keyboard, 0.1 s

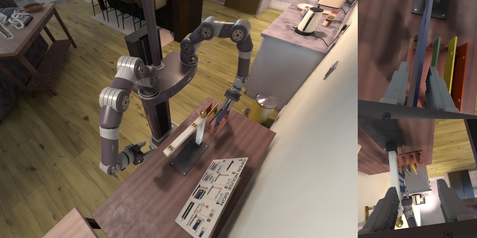R -180 772 367, 53 57 62, -76 1 65, 60. L 307 855 703, -32 87 -37, -77 -1 64, 30. Base. Camera 1071, -2 81 58, 100 2 0

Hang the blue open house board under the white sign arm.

L> d1 x30
